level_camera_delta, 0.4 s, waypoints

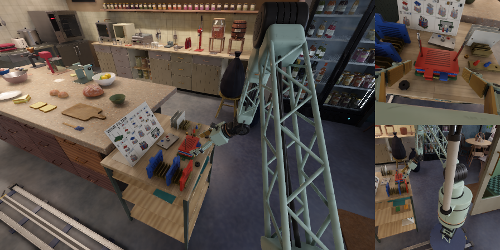R 59 740 776, -67 69 28, 39 0 92, 165. Base. Head -16 37. Camera 1666, 0 60 80, 100 0 0

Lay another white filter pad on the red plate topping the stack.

R502438531500500499511 B500500500 E501500
